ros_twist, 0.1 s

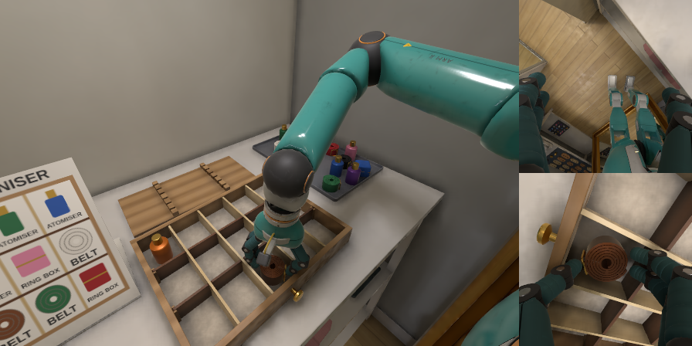R 368 -257 889, 8 -2 -100, 98 -18 8, 54, tips 0 -36 145, 12 35 147, -12 36 147. L 466 200 1059, 1 0 -100, 0 -100 0, 126, tips 0 75 145, 12 -74 147, -12 -74 147. Base. Camera 339 27 1323, 15 -80 -58, -98 -17 -2

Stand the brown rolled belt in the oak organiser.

right_twist: {linear: {x: 0.003, y: -0.002, z: 0.009}, angular: {x: 0.00, y: 0.00, z: 0.00}}
right_gripper: {position: 0.056}
right_thumb: {thumb_x: 0.000, thumb_y: 0.000, thumb_z: 0.000}
right_index: {index_x: 0.000, index_y: 0.000, index_z: 0.000}
right_middle: {middle_x: 0.000, middle_y: 0.000, middle_z: 0.000}
left_twist: {linear: {x: 0.000, y: 0.000, z: 0.000}, angular: {x: 0.00, y: 0.00, z: 0.00}}
left_gripper: {position: 0.126}
left_thumb: {thumb_x: 0.000, thumb_y: 0.000, thumb_z: 0.000}
left_index: {index_x: 0.000, index_y: 0.000, index_z: 0.000}
left_middle: {middle_x: 0.000, middle_y: 0.000, middle_z: 0.000}
cmd_vel: {linear: {x: 0.000, y: 0.000}, angular: {z: 0.00}}
